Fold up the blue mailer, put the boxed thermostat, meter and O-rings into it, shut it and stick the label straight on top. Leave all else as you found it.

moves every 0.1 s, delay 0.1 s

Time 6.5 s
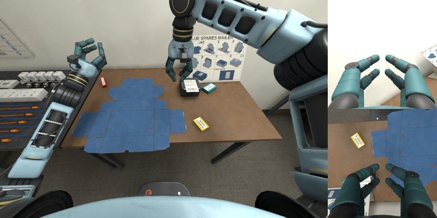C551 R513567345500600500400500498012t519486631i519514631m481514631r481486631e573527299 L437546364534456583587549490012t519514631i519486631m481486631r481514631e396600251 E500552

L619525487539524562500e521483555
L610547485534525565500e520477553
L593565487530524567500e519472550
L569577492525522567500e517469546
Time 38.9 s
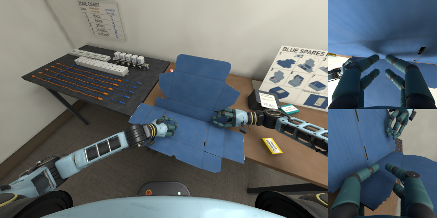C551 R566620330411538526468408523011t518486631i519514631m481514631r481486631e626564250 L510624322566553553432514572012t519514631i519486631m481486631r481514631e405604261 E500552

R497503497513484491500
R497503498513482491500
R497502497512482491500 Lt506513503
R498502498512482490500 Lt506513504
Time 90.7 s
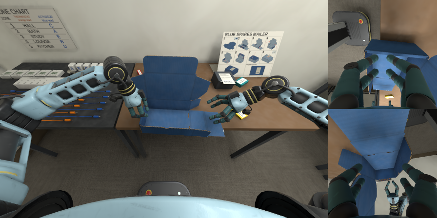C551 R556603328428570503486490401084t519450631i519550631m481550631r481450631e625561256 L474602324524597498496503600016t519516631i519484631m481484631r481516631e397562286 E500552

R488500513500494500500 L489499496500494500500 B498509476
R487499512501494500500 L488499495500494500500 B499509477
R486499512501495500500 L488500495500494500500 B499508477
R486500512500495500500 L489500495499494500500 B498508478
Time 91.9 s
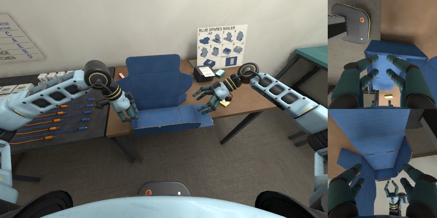C551 R543603340429569488507490401084t519450631i519550631m481550631r481450631e613568277 L464602320524597503475503597016t519516631i519484631m481484631r481516631e388561276 E500552

R491499506 L494500496500496500500 B499506485
R491499505501497500500 L494500495500497500500 B499505486
R492499505501497500500 L494499495500497500500 B499504488
R493500504500497500500 L495499496500497500500 B499504489
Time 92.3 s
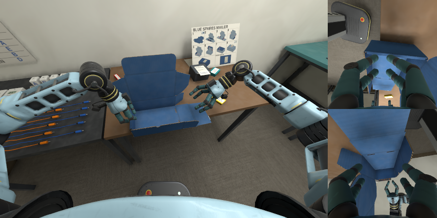C551 R540603343430570485511490401084t519450631i519550631m481550631r481450631e609569280 L462602319524597504471503596016t519516631i519484631m481484631r481516631e386560273 E500552

R494500504500498500500 L496499497 B499504490
R493499503500498500500 L496500497500498500500 B500503492
R494499502 L497500497500498500500 B500503493
R496499502500498500500 L498500497 B500503494
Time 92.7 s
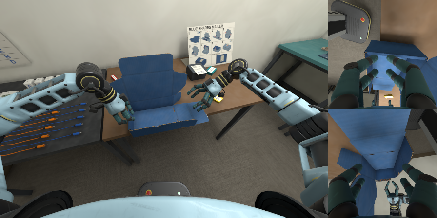C551 R537603344430569483514490402084t519450631i519550631m481550631r481450631e606569284 L460602318524597505468503595016t519516631i519484631m481484631r481516631e385560272 E500552

R497500501 L498499497500499500500 B499502495
L498499498500499500500 B499501497
R499499499 B500500498
hold
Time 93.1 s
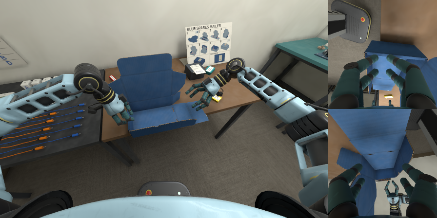C551 R536603345430569481516490402084t519450631i519550631m481550631r481450631e605569285 L459602317524597505466503594016t519516631i519484631m481484631r481516631e384560270 E500552

hold
L500500499
hold
hold
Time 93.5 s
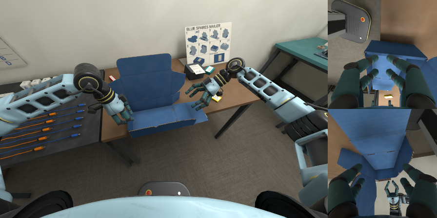C551 R536603345430569482516490402084t519450631i519550631m481550631r481450631e605569285 L459602317524597505466503594016t519516631i519484631m481484631r481516631e384560270 E500552

R500500499
hold
hold
hold
R505500481502499497500 L516501510503498499500
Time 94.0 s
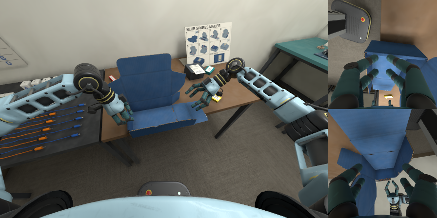C551 R536603345430569482516490402084t519450631i519550631m481550631r481450631e605569285 L459602317524597505466503594016t519516631i519484631m481484631r481516631e384560270 E500552

R510500464504498494500 L531502522505496497500
R515501452505497492500 L543502530507495496500
R516501449505496491500 L546503532508494496500
R515501448505496491500 L545509532509494496500
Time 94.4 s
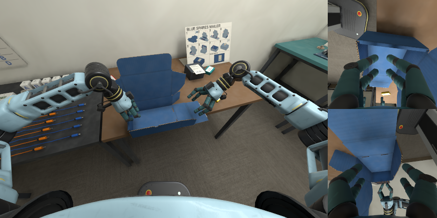C551 R539603336435574484517493402084t519450631i519550631m481550631r481450631e612568278 L467602323526596510463500593016t519516631i519484631m481484631r481517631e389562277 E500552

R514501448505496491500 L541517529508495496500
R514502448504496491500 L529529520506496497500
R513505449504496491500 L516540511504498498500
R507516456503496492500 L506545504
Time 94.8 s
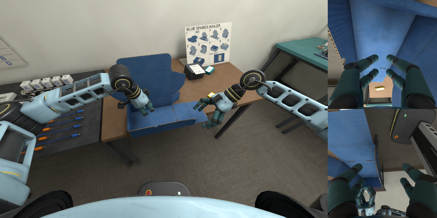C551 R544604318444582487520498402084t519450631i519550631m481550631r481450631e621563265 L481608334529594519457495590016t519516631i519484631m481483631r481517631e399566286 E500552

R500528465502497494500 L501544500
R493539477501498496500 L500538499
R488543491 L500530499
R482531515 L499518499
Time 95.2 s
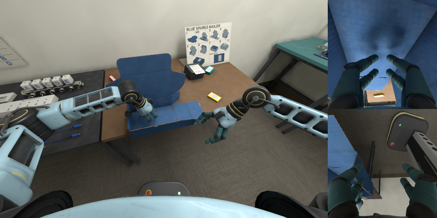C551 R546611307451586488523500403084t519450631i519550631m481550631r481450631e625561257 L483621336529593521456494590016t519516631i519484631m481483631r481517631e401572286 E500552

R476516535
R465505539e474521545
R455500530e472516543 L497507501i500495503
R449499513501500500500
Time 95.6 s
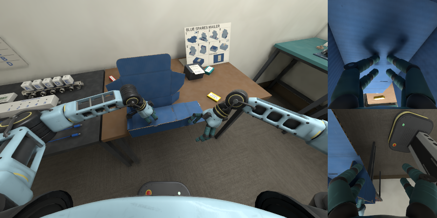C551 R537622315451586487524499403084t519450631i519550631m481550631r481451631e618569268 L483626336529593521456493590013t519516631i519487629m481483631r481517631e400574286 E500552

R448498499r500497499 Li500494503
R452498490 Li500494504
R460498488 Li500493504
R480499493r500499500
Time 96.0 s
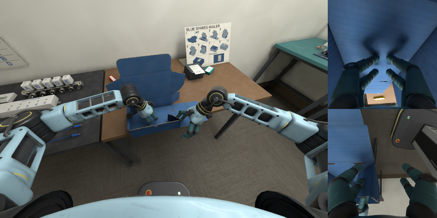C551 R523622317452587487524500403084t519450631i519550631m481550631r481450631e609573279 L483626336529593521456494590014t519516631i519486629m481483631r481517631e401574286 E500552

R501499501 Li500492504
R526499512r500501501 Li500492505
R545500520 Li500491505
R553500528r500503501
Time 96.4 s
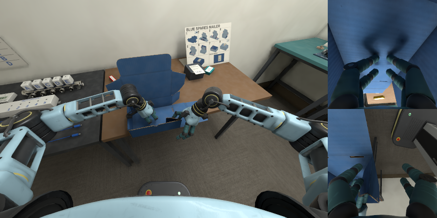C551 R519621316451587488524500403084t519450631i519550631m481550631r481447631e609574280 L483626336530593521456494590014t519516631i519486630m481483631r481517631e401574286 E500552

R551500535 L498508500501500500500i500490504
R542500545r500501500 Li500489504
R532500554500501499500
R523500559 Li500488505
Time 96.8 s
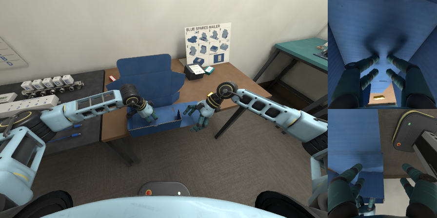C551 R536621328451586488524500403084t519450631i519550631m481550631r481450631e612571276 L483626336530593521456494590014t519516631i519486630m481483631r481517631e401574286 E500552

R516500562501502500500 Li500487505
R504500563504503500500
R493500564505504500500 Li500486504
R486500565506504500500
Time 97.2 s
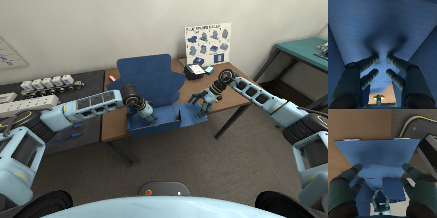C551 R543621349450586489523501403084t519450631i519550631m481550631r481450631e603572286 L483626336529593521456494590014t519516631i519486631m481483631r481517631e401573286 E500552

R482500562507504500500
R474500547506504500500 Li500485504
R467500528505503499500
R460499507
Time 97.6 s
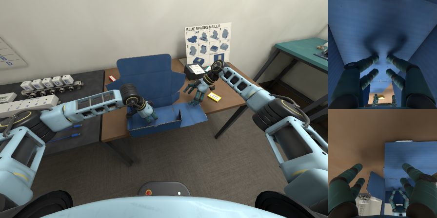C551 R537622370448585495519506402084t519450631i519550631m481550631r481450631e584570298 L483626336530593521456494590015t519516631i519485630m481483631r481517631e401573286 E500552

R459499490502500499500 Li500485505
R476499477499497499500
R496498469497495499500 Li500484505
R511498466496494499500
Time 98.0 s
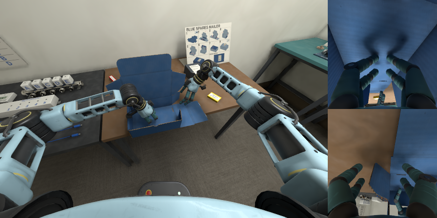C551 R525621369450586497519508402084t519450631i519550631m481550631r481450631e581570299 L483626336530593521456494590015t519516631i519485631m481483631r481517631e401573286 E500552

R516498464495493499500
R516498463495491499500 Li500483505
R513498463495490499500
R503499464496488499500
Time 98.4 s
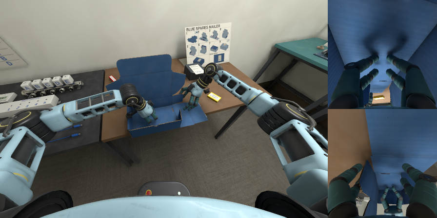C551 R530621357451587490527504404084t519450631i519550631m481550631r481449631e591572294 L483626336530593521456494590015t519516631i519485631m481483631r481517631e401573286 E500552

R491499467497486500500 Li500482505
R477500476498489500500r500502500
R467502485499495500500
R461502489499503500500r500502500 Li500481504
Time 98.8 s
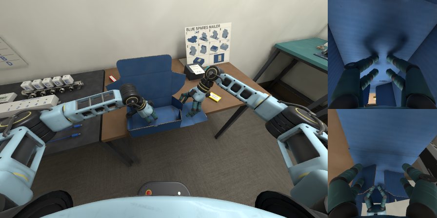C551 R529620345454587480540501408084t519450631i519550631m481550631r481449631e595572292 L483626336530593521456494590015t519516631i519485631m481483631r481517631e401573286 E500552

R460502489500509500500
R460501488500512500500
R462500488500513500500e495501503 Li500481505
R472500492500510501500r500499500 Le500500500
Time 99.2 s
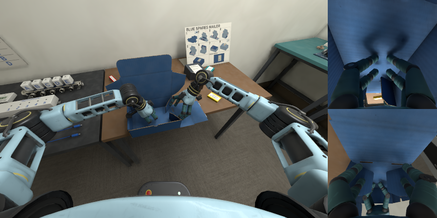C551 R517621342453587483535500406084t519450631i519550631m481550631r481451631e592574293 L483626336529593521456494590016t519516631i519484631m481483631r481517631e401573286 E500552

R484500495500506501500r500498500 Li500480505
hold
R501500500r500498500
R518500503r500498500
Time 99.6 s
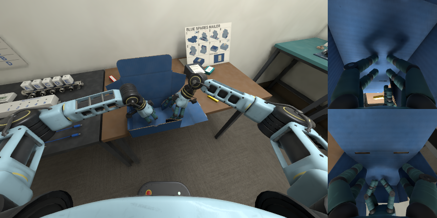C551 R508621339451586488524500403084t519450631i519550631m481549631r481451631e591574294 L483625336529593521456493590016t519516631i519484631m481483631r481517631e401572286 E500552

R537500507 Li500480504
R553500510m500501500r500498500
R557500510r500498500 Li500480504
R541500507r500499500
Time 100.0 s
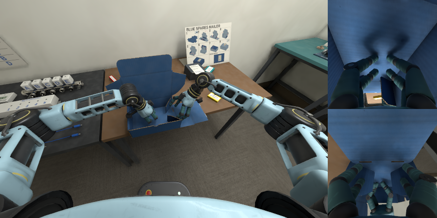C551 R519621341451586488524501403084t519450631i519550631m481549631r481450631e596573291 L483625336530593521456493590016t519516631i519484631m481483631r481517631e401572286 E500552

R521500504 Li500479504
Rr500501500
hold
hold
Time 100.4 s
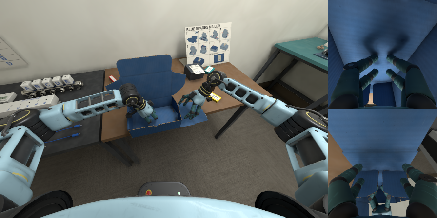C551 R529621343451586488524500403084t519450631i519550631m481550631r481449631e601572288 L483626336529593521456493590016t519516631i519484631m481483631r481517631e401572286 E500552

hold
hold
Li500479505
hold
R499500501
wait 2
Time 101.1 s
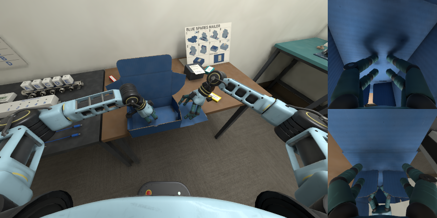C551 R529621343451586488524500403084t519450631i519550631m481550631r481450631e600572288 L483625336529593521456493590016t519516631i519484631m481483631r481517631e401572286 E500552

hold
R510497487496503506500t500494500i500506500m500506500r500494500 Li500478504
R520495473492506513500t500486501i500516500m500516500r500484500
R528494464489508517500
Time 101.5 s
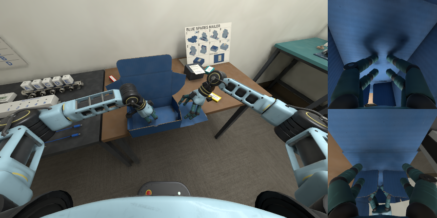C551 R530621343450585488523500403086t519449631i519551631m481551631r481449631e602572287 L483625336530593521456493590016t519516631i519484631m481483631r481517631e401572286 E500552

R528494461489508519500t500491500
R524496461491509520500
R519497462493510520500
R512500463496512520500
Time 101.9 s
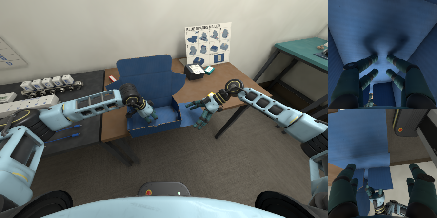C551 R539619330431571484514492401112t519435631i519566631m481566631r481434631e614573272 L483625336529593521456493590016t519516631i519484631m481483631r481517631e401572286 E500552

R506502463499513520500 Li500478505
R501503464501514519500
R498504465502515519500
R497505465503516518500
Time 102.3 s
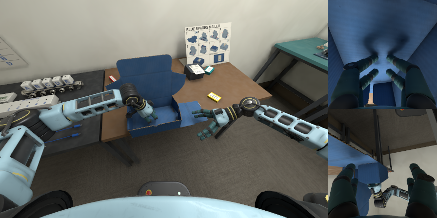C551 R542619317415552495501492400112t519434631i519566631m481566631r481434631e623569256 L483625336529593521456493590016t519516631i519484631m481483631r481517631e401572286 E500552

R497506466503516518500
R496510469503516518500
R494517474503516517500 Li500477504
R491531485503515516500
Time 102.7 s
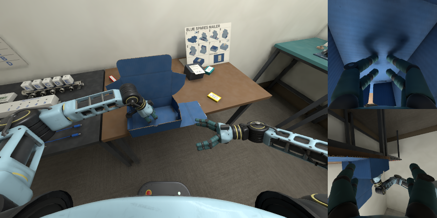C551 R541620307407535511486494401112t519434631i519566631m481566631r481434631e627561245 L483625337529593521456493590016t519516631i519484631m481483631r481517631e401572286 E500552

R488543497503514514500
R486546509502512512500
R485542518502510510500
R485526527
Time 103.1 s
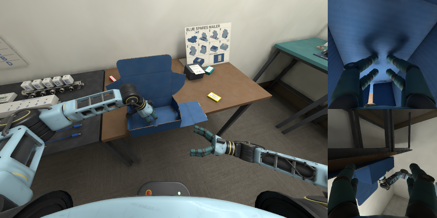C551 R537632304406514531468492406112t519434631i519566631m481566631r481434631e625573244 L483625337529593521456493590016t519516631i519484631m481483631r481517631e401572286 E500552

R486509532501503502500e487524516
R488483526502501499500 Li500477504
R490463515503500498500
R488451507506499495500
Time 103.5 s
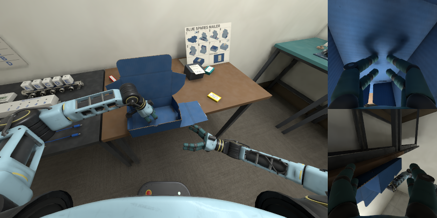C551 R532637314407508535464492407112t519434631i519566631m481566631r481434631e620583249 L483625337529593521456493590017t519516631i519484631m481483631r481517631e401572286 E500552

R485449506509498493500
R485453514513496490500
R488461524514495487500
R487470531514495484500
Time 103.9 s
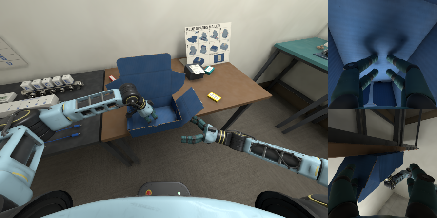C551 R529622316407511535465500406112t519434631i519566631m481566631r481434631e623575249 L483625337529593521456493590017t519516631i519484631m481483631r481517631e401572286 E500552

R484479533513497482500
R479482526511500482500
R477481518508502483500
R479483512506497488500
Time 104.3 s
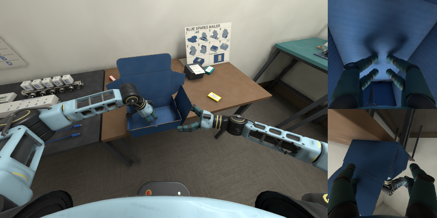C551 R523612327409525533473524407112t519434631i519566631m481566631r481433631e622571257 L483625337529593521456493590017t519516631i519483631m481483631r481517631e401572286 E500552

R482489509503491492500r500501500
R487498507499487492500
R491504506496488489500
R494507506494491484500
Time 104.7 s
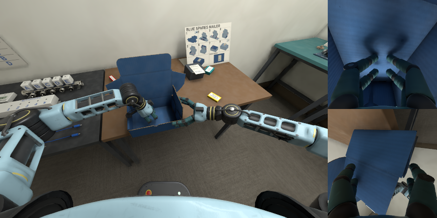C551 R516608331410535528483531407112t519434631i519566631m481566631r481434631e620567266 L483625337529593521456493590017t519516631i519484631m481483631r481517631e401572286 E500552

R496508506492494481500e488471529 Li500477504
R498506505491496478500e487467528
R499503505491497477500r500503502
R499501504491497476500r500505502
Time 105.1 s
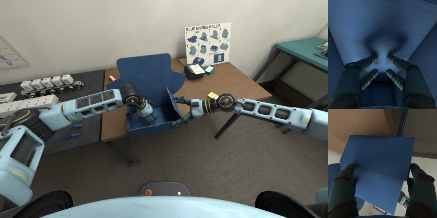C551 R515610332417554517497526403112t519434631i519566631m481566631r481431629e616559276 L483625337529593521456493590016t519516631i519484631m481483631r481517631e400572286 E500552

R498500503492497476500r500506503
R498500503492497475500r500507503
R497501502492497475500r500507503
R497502501493497475500
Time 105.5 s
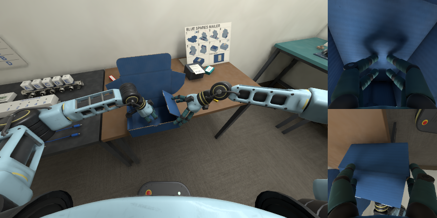C551 R516610333435575509506518402112t519434631i519566631m481566631r481432630e610548284 L483625337529593521456493590016t519516631i519484631m481483631r481517631e401572287 E500552

R497503500494497475500r500506502 Li500476504
R497503500494496476500
R498504499494496476500r500505502
R498507498496496476500
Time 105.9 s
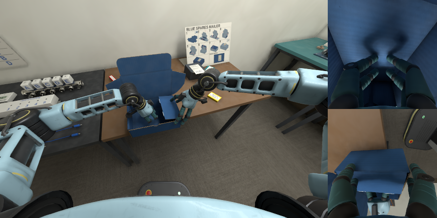C551 R516611334456590504513510401112t519434631i519566631m481566631r481434631e599540291 L483625337529593521456493590017t519516631i519484631m481483631r481517631e401572287 E500552

R499510497498495476500
R499511496500494476500
R500514495500494478500
R501515493499496484500r500508503
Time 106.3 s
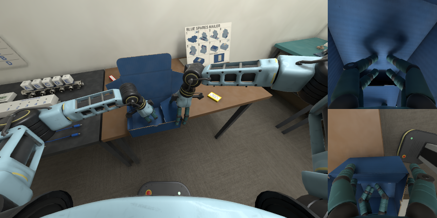C551 R516612334486599501521504402112t519434631i519566631m481566631r481431630e587534297 L483625337530593521456493590017t519516631i519483631m481483631r481517631e401572287 E500552

R503516489r500509504
R504515486r500510504
R505514485t499500500r500511504
R504510489
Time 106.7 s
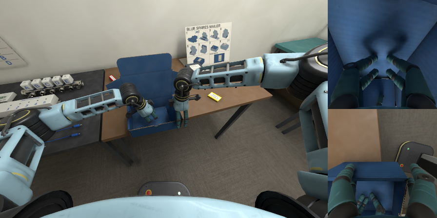C551 R518617331499600502524502403112t519434631i519566631m481566631r481431630e582533299 L483625336530593521456493590017t519516631i519483631m481483631r481517631e401572286 E500552

Rr500509503 Li500477504
Li500478504
hold
hold
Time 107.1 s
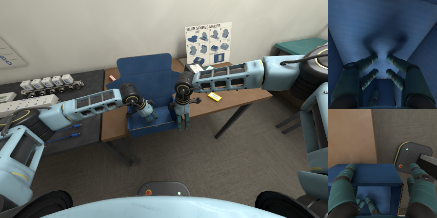C551 R518619329500600502525502403112t518434631i519566631m481566631r481435632e583534299 L483625336530593521456493590017t519516631i519483631m481483631r481517631e401572286 E500552

Rt500498499i500502499m500501499r500497498
Rt500491496i500509496m500509496r500489495
Rt500481489i500519490m500519489r500479489
Rt500477485i500524485m500524485r500474484
Rt500481486i500520485m500520485r500478484 Li500478504
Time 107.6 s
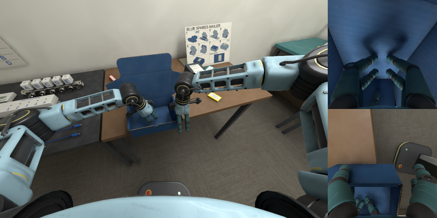C551 R519619328500600501525501403112t518420624i519579625m481578625r481423626e583534299 L483625336530593521456493590017t519516631i519483631m481483631r481517631e401572286 E500552

Ri500512490m500512490
Rr500492493
Rr500494495
hold
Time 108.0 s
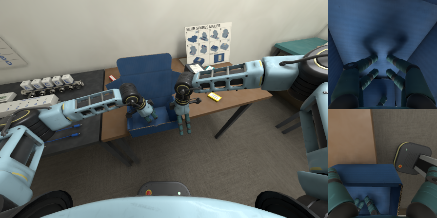C551 R519619328500600501525501403112t518406613i519594614m481593614r481407615e582534299 L483625336530593521456493590017t519516631i519483631m481483631r481517631e401572286 E500552

Rr500497497 Li500479504
hold
R499502498
R500507495
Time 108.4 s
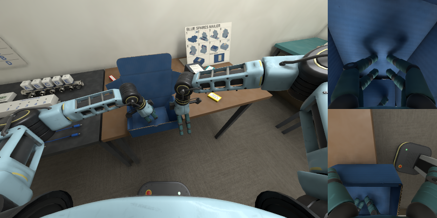C551 R519619328500600501525501403112t518406613i519594613m481594613r481404612e582534299 L483625336530593521456493590017t519516631i519483631m481483631r481517631e401572286 E500552

R502513491t501500499r500500499
R503517489
R503519488r500504503
R503519491498501499500t500498498r500501500e497505503
